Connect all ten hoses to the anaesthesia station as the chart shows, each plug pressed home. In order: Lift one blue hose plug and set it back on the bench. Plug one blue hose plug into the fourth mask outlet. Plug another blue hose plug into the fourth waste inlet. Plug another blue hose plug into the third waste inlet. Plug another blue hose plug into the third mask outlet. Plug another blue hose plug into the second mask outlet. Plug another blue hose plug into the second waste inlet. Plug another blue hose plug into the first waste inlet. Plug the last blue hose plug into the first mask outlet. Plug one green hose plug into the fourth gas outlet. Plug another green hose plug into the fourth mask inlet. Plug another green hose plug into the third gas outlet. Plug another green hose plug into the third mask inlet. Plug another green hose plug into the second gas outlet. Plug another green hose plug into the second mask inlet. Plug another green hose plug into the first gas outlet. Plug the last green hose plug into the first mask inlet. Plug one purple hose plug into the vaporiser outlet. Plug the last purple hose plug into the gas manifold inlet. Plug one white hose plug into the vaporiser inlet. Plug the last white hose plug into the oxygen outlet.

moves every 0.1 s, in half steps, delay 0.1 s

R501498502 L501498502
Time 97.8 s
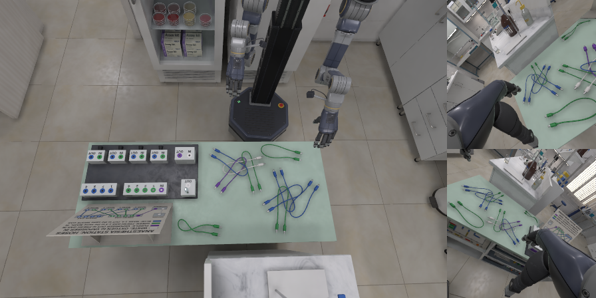C569 R521730417500600500493500400096t515488623i521606624m504606625r487607622l472604602e534746475 L610738359500600500507500600096t515512623i521394624m504394625r487393622l472396602e634737440

Rm500498500
R501500502i498500500m500481499r500489501l500498501
Ri496500500m500456485r500458494l502476507
Ri495500500m502444462r502436467l506446496
Ri496500500m502457456r503447447l507438468
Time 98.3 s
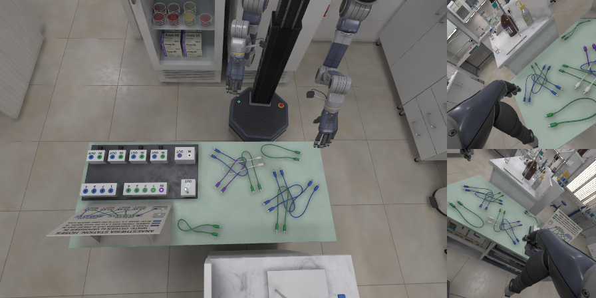C569 R521730417500600500493500400087t515488623i518605624m504574619r487580621l473591608e534746475 L610738359500600500507500600096t515512623i521394624m504394625r487393622l472396602e634737440

Rm502480467r502475452l504460454
hold
Rm500498493l501500485
Rm500500495r500500498l501500497
Rl501500498 Lm500502500
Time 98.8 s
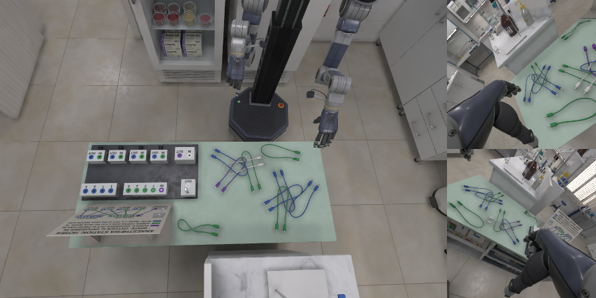C569 R521730417500600500493500400071t515488623i515605624m506543577r490540567l478539563e534746475 L610738359500600500507500600096t515512623i521394624m504394625r487393622l472396602e634737440

Li498500500m500519499r500511501l500502501
Rr500500499l500500498 Li496500500m500544485r500542494l502524507
Rl500500498 Li495500500m501556462r502564467l506554496
Li496500500m502543456r503553448l507562468
Lm502520467r502525452l504540454
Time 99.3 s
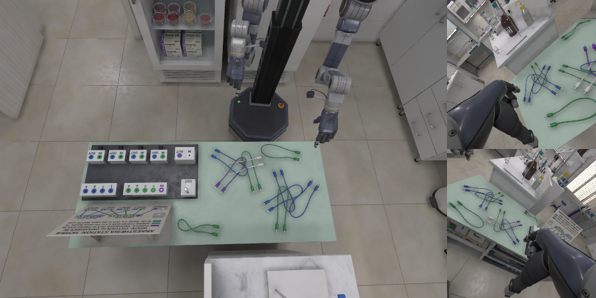C569 R521730417500600500493500400072t515488623i515605624m506543574r490540566l478539561e534746475 L610738359500600500507500600077t515512623i517395624m505446601r488448605l475435606e634737440

Lm501505486l502513464
Lm501501493
Lm500500495r500500498
R501502502 L501504502r500500499l501500498
R501512502e499512498 L501512502e500512500
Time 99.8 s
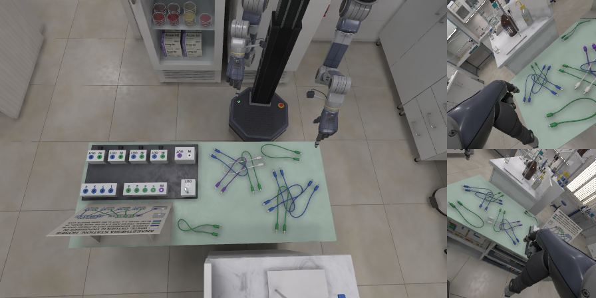C569 R521730417500600500493500400072t515488623i515605624m506543574r490540566l478539560e534746475 L610738359500600500507500600072t515512623i515395624m506457575r490460567l479461563e634737440

R501524504e499528496 L501524504l500500498e499526498
R501536502e499538498 L501536502l500500498e499538498
R501544502e502542508 L501544502e501542502
R501550502e505542517 L501550502l500500498e502544506
R501544502e504540511 L501544502e501542504
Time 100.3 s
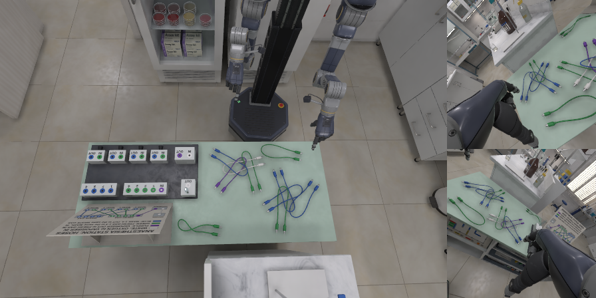C569 R521739417500600500493500400072t515488623i515605624m506543574r490540566l478539560e535753476 L610748359500600500507500600072t515512623i515395624m506457574r490460566l478461561e634745440

R501540502e501538502 L501538502e500538500
R501536502e499540496 L501534502e499538498
R501536502e499540496 L501536502e499538498
R501538502e500540500 L501538502e500538500
R501536502e499540496 L501536502e499538498
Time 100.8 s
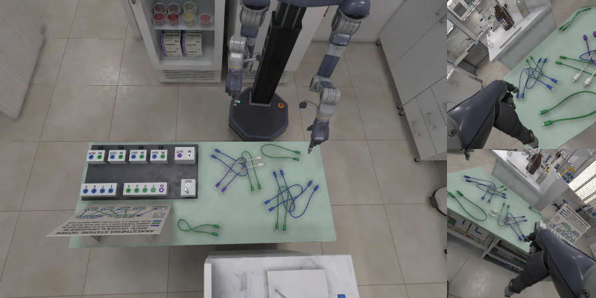C569 R521751417500600500493500400072t515488623i515605624m506543574r490540566l478539560e535764477 L610759359500600500507500600072t515512623i515395624m506457574r490460566l478461560e634756441

R501538504e499540498 L501538502e499540498
R501538502e499540498 L501538502e499540498
R501538502e499540498 L501538502e500540500
R501538502e499540496 L501536502e499538498
R501538502e499540498 L501538502e499540498
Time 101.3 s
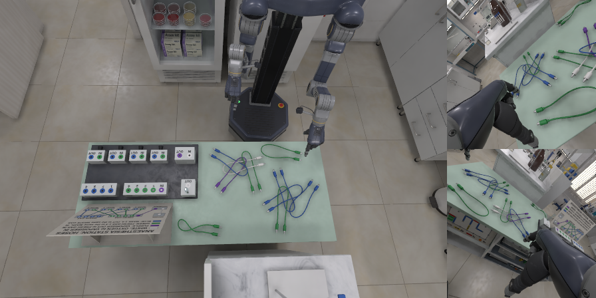C569 R521762417500600500493500400072t515488623i515605624m506543574r490540566l478539560e535775477 L610770359500600500507500600072t515512623i515395624m506457574r490460566l478461560e634767441

R501536502e498540494 L501536502e501538497
R501528502e495538483 L501530502e500536494
R501516502e496528480 L501516502e498526492
R501506502e499512490
L501500502
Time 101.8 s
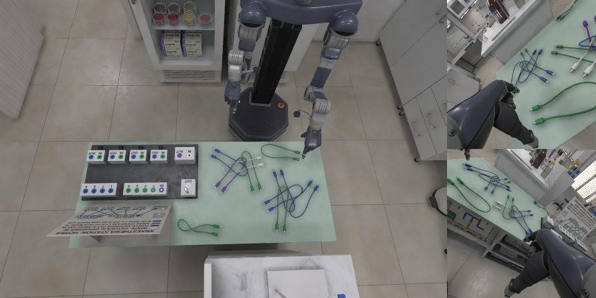C569 R521769417500600500493500400072t515488623i515605624m506543574r490540566l478539560e534785474 L610777359500600500507500600072t515512623i515395624m506457574r490460566l478461560e634777440

hold
hold
hold
R500500500
R501496496497500499500
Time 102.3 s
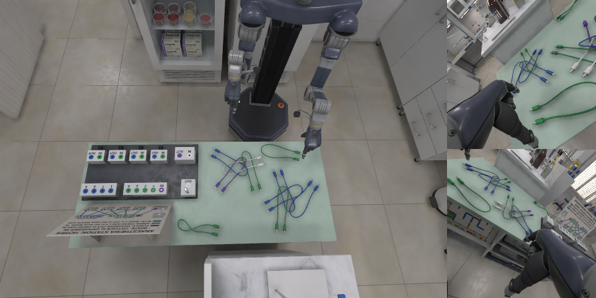C569 R521769417500600500493500400072t515488623i515605624m506543574r490540566l478539560e534786474 L610778359500600500507500600072t515512623i515395624m506457574r490460566l478461560e634777440

R504488486493498498500
R509478474487496498500
R513466460480494496500e484496476
R516454449475494493500e475494468
R518442442472492492500e471490461
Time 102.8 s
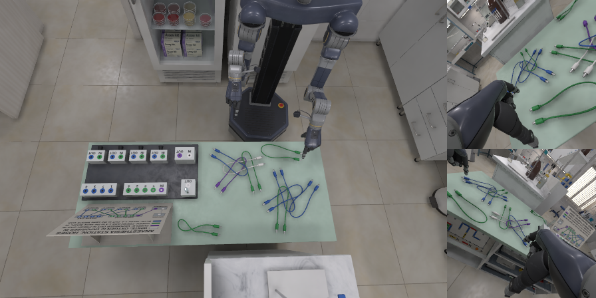C569 R523763409503599488496488401072t515488623i515605624m506543574r490540566l478539560e533785470 L610778359500600500507500600072t515512623i515395624m506457574r490460566l478461560e634777440

R523428438468488491500e465486456
R529418439465486490500e459482454
R534408441465484488500e450478455
R536402449465480488500e440470456
R541402458467478487500e431466461
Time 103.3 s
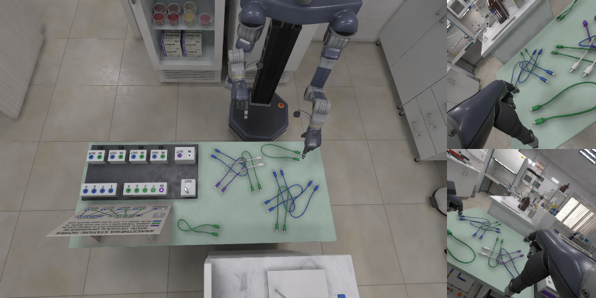C569 R531741390515590460506459409072t515488623i515605624m506543574r490540566l478539560e521780457 L610778359500600500507500600072t515512623i515395624m506457574r490460566l478461560e634777440

R546406467471476486500e422458465
R547414477477476488500e415448474
R546426488486476488500e410440486
R545442497494476487500e409434497
R540460500504478486500e408430508
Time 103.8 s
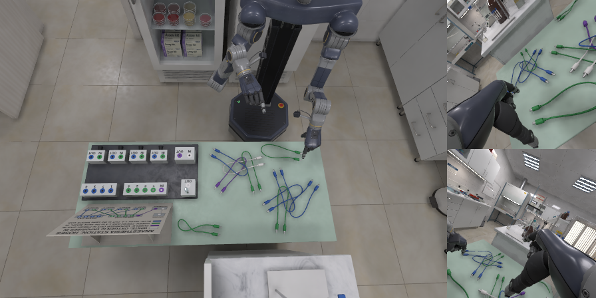C569 R544717382535578449519440422072t515488623i515605624m506543574r490540566l478539560e498766448 L610778359500600500507500600072t515512623i515395624m506457574r490460566l478461560e634777440

R532476503512482484500e408422522
R520490502520486483500e414416533
R506502500526494482500e422414545
R493512498531502480500e432412552
R480518496535508479500e441412558
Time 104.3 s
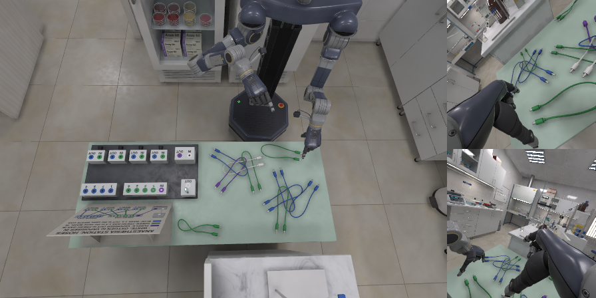C569 R550714383552579467520451415072t515488623i515605624m506543574r490540566l478539560e474743455 L610778359500600500507500600072t515512623i515395624m506457574r490460566l478461560e634777440

R469520493535514477500e454414560
R457520490533520477500e465418561
R450520488530524476500e475422560
R443520486528528477500e484428555
R441516487525528480500e490432549 L503498501
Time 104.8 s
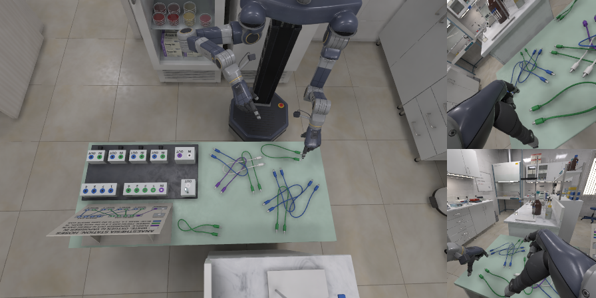C569 R539720380566573481496479402072t515488623i515605624m506543574r490540566l478539560e462719472 L609778359500600500507500600072t515512623i515395624m506457574r490460566l478461560e634777440

R445514490520526483500e497438543
R448512493516526485500e500448540
R457508497513522488500e502466527
R466504498508516491500e502476520
R479502498505510494500e502482512
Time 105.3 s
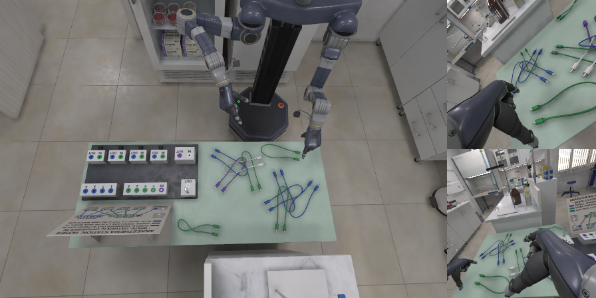C569 R525723377572565477471498404072t515488623i515605624m506543574r490540566l478539560e461704484 L610777359500600500507500600072t515512623i515395624m506457574r490460566l478461560e634777440

R492500500e501488504
R501500502502502499500e500494500
hold
hold
hold
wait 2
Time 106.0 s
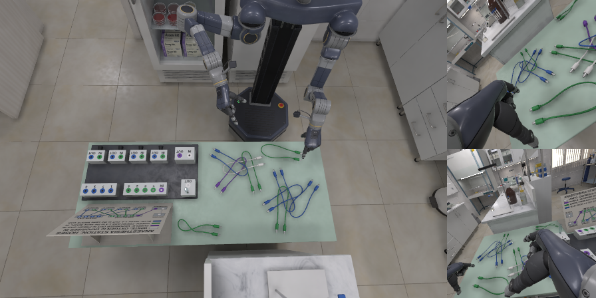C569 R523724377573564475467500406072t515488623i515605624m506543574r490540566l478539560e461701486 L610778359500600500507500600072t515512623i515395624m506457574r490460566l478461560e634777440

R505496503
R506496505
hold
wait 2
Re499508496
Re498524492
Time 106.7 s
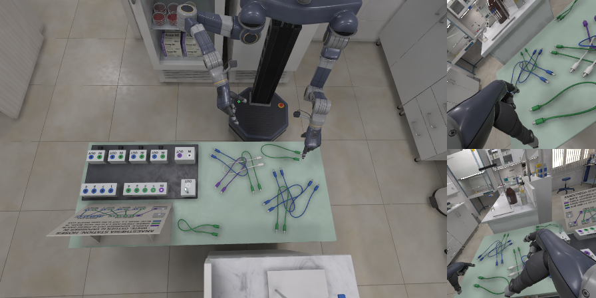C569 R523723377573564475467500406072t515488623i515605624m506543574r490540566l478539560e461701486 L610778359500600500507500600072t515512623i515395624m506457574r490460566l478461560e634777440

Re496538489
R500500500501500502500t500505501i500489501e498532486 L503496503501500502500t500495501i500511501
R496510495504502511500t500512501i500483499e500498485 L510492505500498506500t500488501i500517499
R493522490507504521500i500484497 L519484507499496511500i500516497
R489530485510506526500t500511499i500486487 L523476507499496517500t500489499i500514487
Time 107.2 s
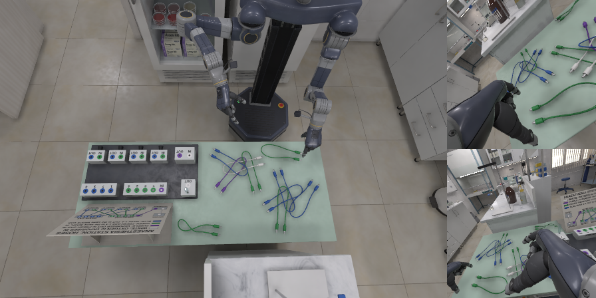C569 R522725377570567476467501406061t515493624i515595625m506543574r490540566l478539560e461706484 L610777360498600500506500600061t515507624i515405625m506457574r490460566l478461560e634777440

R486536481514508531500t500510493i501488484 L528474508500494521500t500490493i501512484
R483538480516508533500t500513486i501490487e510454453 L528474510502494520500t500487486i501510487
R483538480516508533500t500512484i501491494e508482445 L528472510500494521500t500488484i501509494
R483538480516508533500t501512488i501490499e508504439 L528472510500494521500t501488488i501508499
R484538482516506533500t501512494i500495500e511512436 L528474510500494521500t501488494i500505500
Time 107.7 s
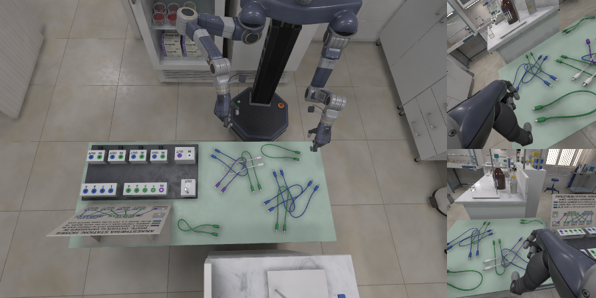C569 R517736371547587483460503408032t516513612i516575608m506543574r490540566l478539560e463696473 L616770362480598500501500600032t516487612i516425608m506457574r490460566l478461560e636777440

R485538479516506533500t501510498i500495500e515506435 L528472510500494519500t500497499i500502499
R485538479518506532500t501506500i500499500e520506431 L529472512500494519500t500501500i500501500
R486538481518506532500t500501499i501494498m500500499r500500499l501500498e523508432 L528474510498494521500t500499500
R486538481518506532500t500499500i500497500m500500501r500501500l501500499e527514431 L528474510498494521500t501497499
R483540480520506531500t500502500i500498500m500500501e531512432 L526472511500494521500t501496499
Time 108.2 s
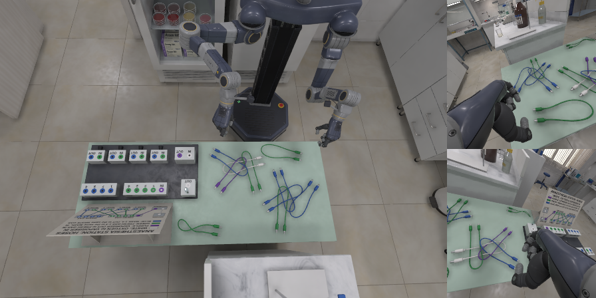C569 R511747366518598497454506412015t517525607i517567608m506543574r490540566l478539560e467699456 L623762364461592498495500600022t516481607i517430608m506457574r490460566l478461560e638776439

R483540480520506531500t501503500r500500501 L526472511500494521500t501496499i501504499r500500499
R485538479520506531500t500502500i500498500 L526474511498494520500t500499500i500501500
R485538479520506531500t500506497i501493497m500500498r500500498l500500499 L528474510498494520500t500499500i500502500
R485540479520506530500t500501500i500499500m500501500r501500500l500500501 L528474510498494520500i500498500
R485540479522504529500i500502500r500500501 L526472511496494520500
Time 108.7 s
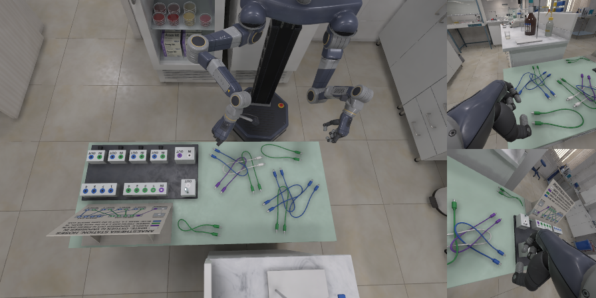C569 R505759361489598517446509416011t517527606i518564607m506543574r490540566l479539559e477699438 L630755366444583494489500599016t517476606i517432607m506457574r490460566l478461559e639776437

R483540480522504529500m500500501r500500501l500500501 L526472511496494520500
R483540478522504529500 L526474511498494521500
R483540480523504528500 L526474511498494520500
R485538479521504527500 L526474511497494518500
R489528485517502520500 L519480509497496516500
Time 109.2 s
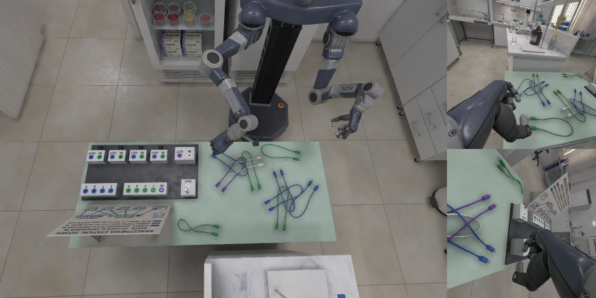C569 R499770355465585539440512421011t517528606i518566607m506543574r490540566l479539560e492704422 L636747368430570488483500599017t517476606i518431607m506457574r490460566l478461559e641775435

R491518492510502514500e539514477 L513486507497498511500
hold
hold
hold
hold
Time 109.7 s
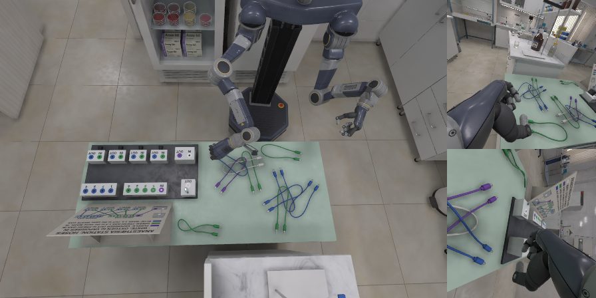C569 R496774353457577547437512423011t517528606i518566607m506543574r490540566l479539560e500708417 L639744369425564485481500598017t517476606i518431607m506457574r490460566l478461559e642774435

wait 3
R499498503
hold
hold
R497524503497494503500
R495550506494488506500
R495572506492482507500 Lr500500501
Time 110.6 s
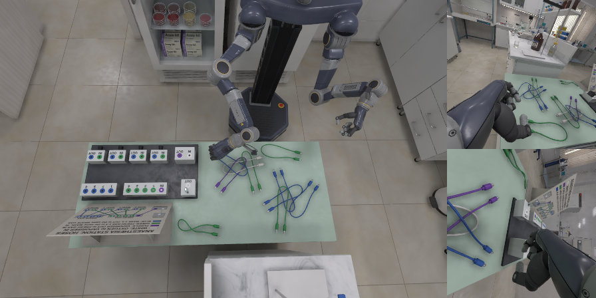C569 R496778353455577544439510421011t517528606i518566607m506543574r490540566l479539560e499708417 L639744369425564485481500598017t517476606i518431607m506457574r490460566l478461559e642774435

R494584506490480507500e490538507
R494572508489484505500e495528504
R498548507492488502500
R499522504496494501500
hold
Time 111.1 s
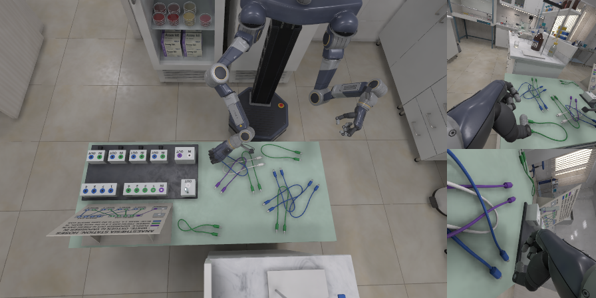C569 R494796354445578531451501413011t517528606i518566607m506543574r490540566l479539560e497716419 L639744369425564485481500598017t517476606i518431607m506457574r490460566l478461559e642774434

hold
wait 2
R502506499503508497500
R504514499509518495500
R508520500510522493500
R506522500510522493500
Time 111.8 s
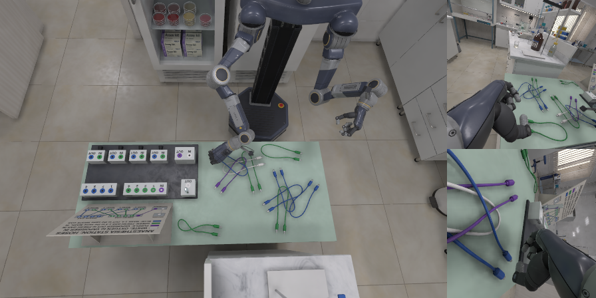C569 R494798354449578537445504416011t517528606i518566607m506543574r490540566l479539560e499719418 L639744369425564485481500598017t517476606i518431607m506457574r490460566l478461559e642774434

R504526501508518493500
R503528503505512496500
R501524504
R501518502
R500512500
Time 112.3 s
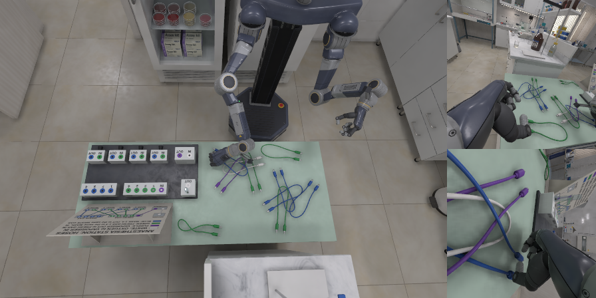C569 R496805354459577549435513425011t517528606i518566607m506543574r490540566l479539560e508726415 L639744369425564485481500598017t517476606i518431607m506457574r490460566l478461559e642774434

R499508503
R494506506
R490502507
R492502507
Ri499500501
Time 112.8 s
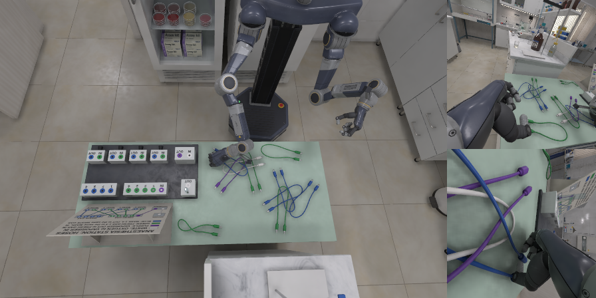C569 R495807354459577548435512425011t517528606i518565607m506543574r490540566l479539560e507728415 L639744369425564485481500598017t517476606i518431607m506457574r490460566l478461559e642774434

Rt500501500i499501502
hold
Rt500504500i500497501
Rt500505500i500496501
Ri500495500
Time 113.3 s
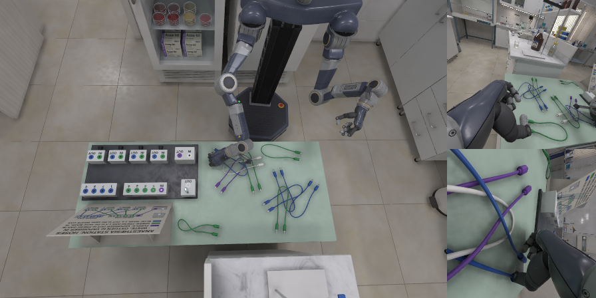C569 R495807354459577548435512425010t517529606i518565608m506543574r490540566l479539560e507728415 L639744369425564485481500598017t517476606i518431607m506457574r490460566l478461559e642774434

Ri500495500
Rt501502500i501495500
Rt500502500i500497500
Rt501501498i501497498
Rt501507495i502491495m500500498r500500497l500500498
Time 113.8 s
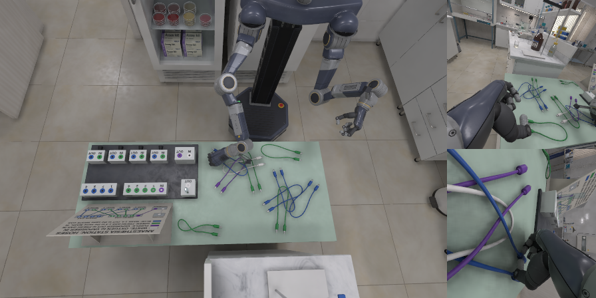C569 R494807354459577548435512425004t517533607i518560608m506543574r490540566l479539560e507728415 L639744369425564485481500598017t517476606i518431607m506457574r490460566l478461559e642774434

Rt502513492i503486491m500500497l501500497
Rt501514493i503486492m500500497r500500497
Rt501515493i503484491m500500497r500500497l501501497
Rm500500497r500500497
Rm500500497l501500498
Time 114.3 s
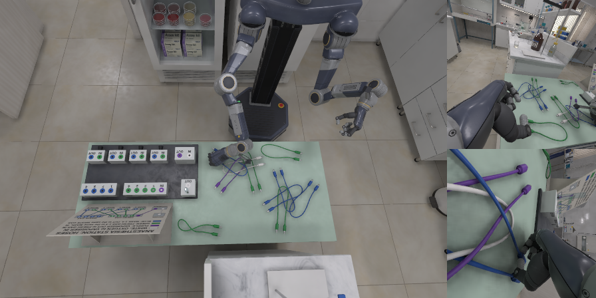C569 R494807354459577548435512425002t518534605i518559607m506543571r490540563l479539557e507728415 L639744369425564485481500598017t517476606i518431607m506457574r490460566l478461559e642774434

Rm500500497r500500497l500500498
hold
Rm500500497r500501497l500500498
Rm500500497l500501498
R502496506
R502488506m500501498r499501498
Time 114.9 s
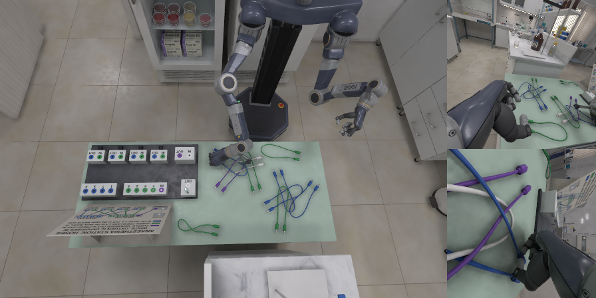C569 R494807354459577548435512425002t518534606i518559608m506543565r490541558l479540552e507728415 L639744369425564485481500598017t517476606i518431607m506457574r490460566l478461559e642774434

R499476503t500514493i503486491l500501499
R499470503t500509496i502490494m500501499e495478497
R501478502t500506497i502492496m500501499r500501499l500501499
Rt500506497r500502499
hold
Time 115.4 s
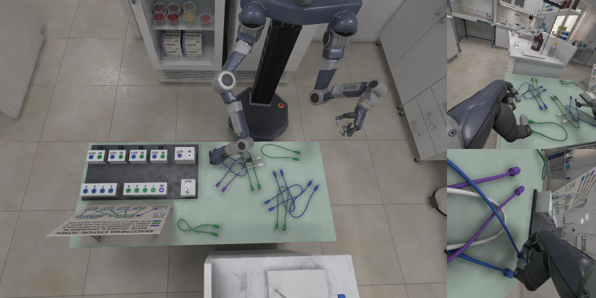C569 R494802355459577548435512425003t518534606i519559608m506545563r490542556l478542551e505724416 L639744369425564485481500598017t517476606i518431607m506457574r490460566l478461559e642774434

Ri501492495
R501494502 L496500501
R501472502 L479508498
R499446503497500499500 L456516495
R499424504491496490500 L436524490500498500500
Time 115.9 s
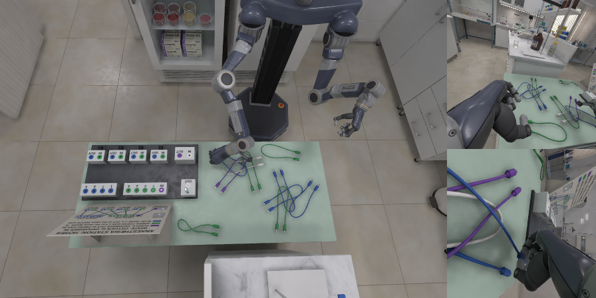C569 R495798354459577548435512425003t518534606i518558608m506545562r490543555l478542551e504722416 L636745368425564485481500598017t517476606i518431607m506457574r490460566l478461559e641775435

R499408504485492484500e439436527 L423532488
R499404504479492479500t500507496i502491494e435436539 L417534488498498501500
R501408504478492477500t500509495i502490493e439442546 L418534486
R501412502480490477500t500511495i502488492 L418534486501498502500
R503414501480490475500t501513494i503486491 L420534485501496502500
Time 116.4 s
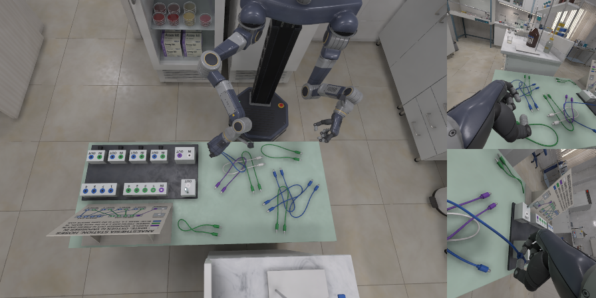C569 R495774354470590531443509419003t518534606i518558608m506545562r490543555l478542551e488706425 L614754365425564484480500598017t517476606i518431607m506457574r490460566l478461559e634780447

R501414504480490475500t501515493i504485490 L421534487
R501416504480488475500t501513493i503487492e458474553 L419534488498498501500
R501416502481488472500t501516490i503487492e464478551 L418534486
R503416501481488472500t502519487i503488493e468496546 L420534485501496502500
R503418501483488474500t501518488i502490494e471518541 L421534487
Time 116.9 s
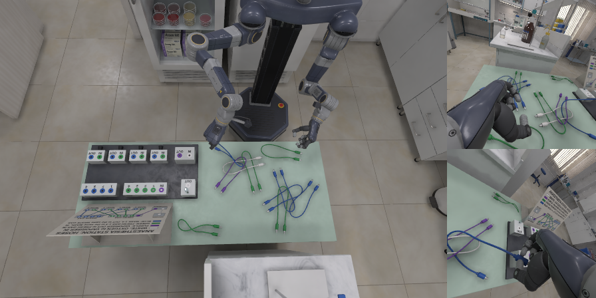C569 R496751353491599510454505412003t518532608i519555605m506545562r490543555l478542551e475698440 L591764360425563483478500598017t517476606i518431607m506457574r490460566l478461559e631782455

R501420502483488474500t501519487i502488494 L421534487498498501500
R501426502486490475500t501518488i502490495 L420532485498498501500
R503432503487490477500t501516490i500491497 L420532485
R505438503489490478500t501511492i499496499 L421534487499496503500
R503444501490492480500t500510493i499497500e493502513 L421534487
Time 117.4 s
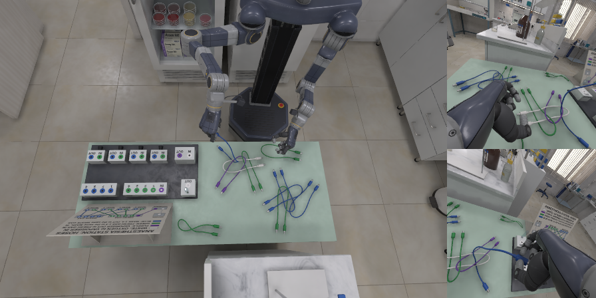C569 R497731353514599495464501407003t517533608i519556606m506545562r490543555l478542551e469701450 L568774356424563481476500597017t517476606i518431607m506457574r490460566l478461559e627782455

R503454501494494487500t501510493e498492507 L421534487
R503464503t500508494i501494497e503488497 L422532484500498500500
R505472503t501508495i502492495e505498490 L422534484
R503482501t501509495i502490494e505506488 L422534484499496503500
R501500502t501511494i502488493e501514496 L422536486
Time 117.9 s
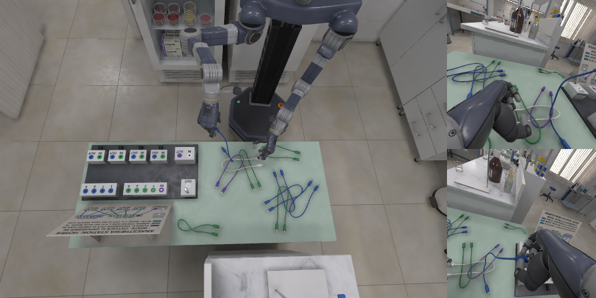C569 R497720353522597493468500405003t517534606i518559608m506545562r490543555l478542551e469699451 L545784352424562480474500597017t517476606i518431607m506457574r490460566l478461559e619779451

R501514502e499522496 L426536485
R503522503t501513493i503487492 L444530488
R505524503 L466524492
R503514501 L486512496
hold
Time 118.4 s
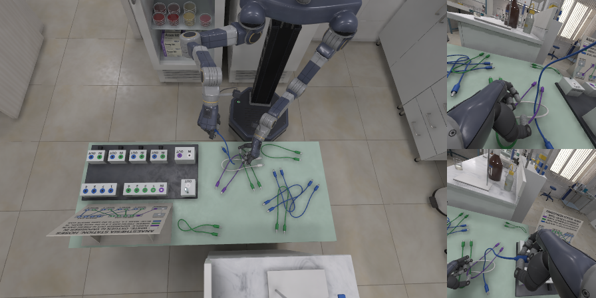C569 R497725353522597493468500405003t517534606i518558608m506545562r490543555l478542551e468704450 L529793349424562479473500596017t517476606i518431607m506457574r490460566l478461559e610773447

R503498503
Rt501511494i502488494
Rt501510495i502490495 L503500501
hold
Rt501509496i502491495
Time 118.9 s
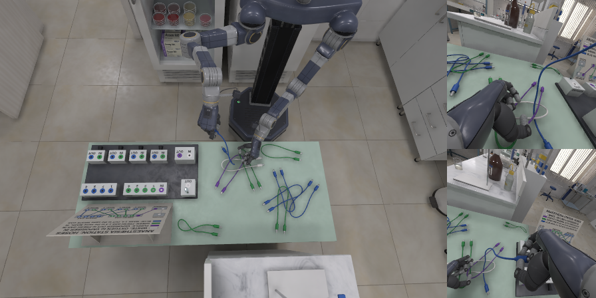C569 R497726353522597493468500405003t517534606i518558609m506545562r490543555l478542551e468704451 L529793348424561479473500596017t517476606i518431607m506457574r490460566l478461559e609773446

Rt501510495i501490494
hold
R507488502t501509495i502491495
R512474498
R518462497t501510495
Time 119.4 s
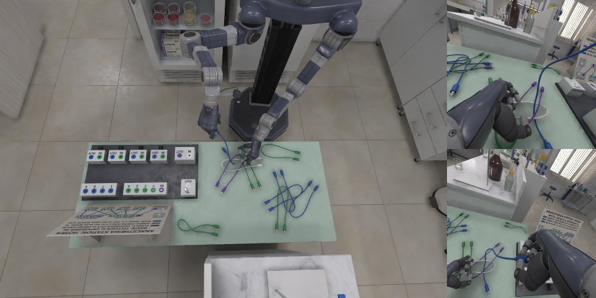C569 R498724353522597493468500405003t517534607i518558609m506545562r490543555l478542551e469704450 L529793348424561479473500596017t517476606i518431607m506457574r490460566l478461559e609773446

R520454496
R520450496t501512494i501489493e517490474
R522448495t502514493i502487492e521500466
R522448495e523498466
R522448495t502513493i503488493e525496465
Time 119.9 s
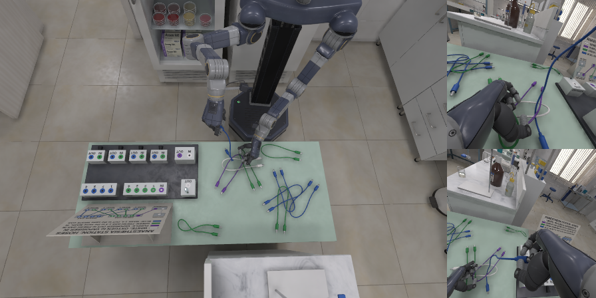C569 R503711351522597493468500405003t517534607i518558609m506545562r490543555l478542551e472700444 L529793348424561479473500596017t517476606i518431607m506457574r490460566l478461559e609773446

R522450497t502509495i502492495e525492467
R522452497t501509495e528490468
R518460497t502511494i498491494e525492473
R514470498t502509495i500492495e519494480
R509490501t502511494i501490494
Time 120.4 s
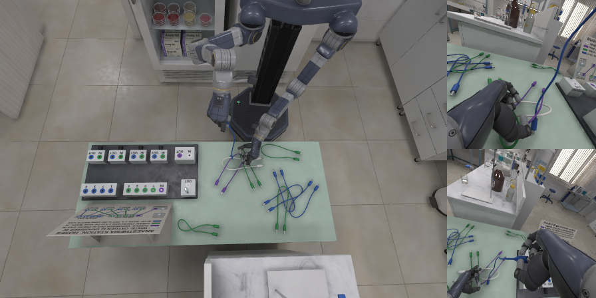C569 R507699349522597493468500405003t517534607i520557609m506545562r490543555l478542551e479698435 L529793348424561479473500596017t517476606i518431607m506457574r490460566l478461559e609773446

R503512503t501509495i500492495
R501522502
R503520501t501510495i501491495 L503498501
R503512501i502492495
hold
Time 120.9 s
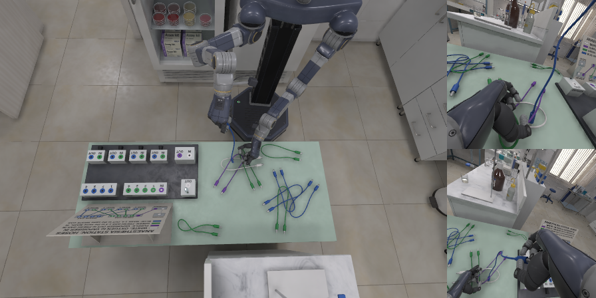C569 R508703349522597493468500405003t518533607i518557608m506545562r490543555l478542551e479700435 L529793348424561479473500596017t517476606i518431607m506457574r490460566l478461559e609772446

R503498503
hold
hold
hold
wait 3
L496506499510500499500
